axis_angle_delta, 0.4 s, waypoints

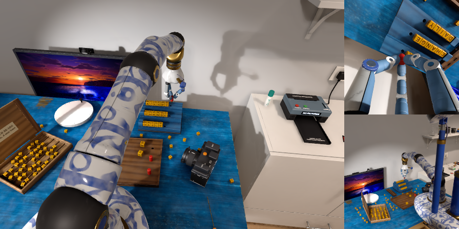R 689 -130 140, 0 1 -100, 1 100 1, 8, tips 0 -12 146, 11 6 146, -10 6 146. Base. Camera -77 -167 731, 73 3 -68, 7 -100 3

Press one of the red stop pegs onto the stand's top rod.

position: 0.2 0.4 -1.9; gripper: 0.0; thumb: 0.0 1.0 -0.5; index: -1.3 -0.8 -0.8; middle: 1.4 -0.7 -0.8
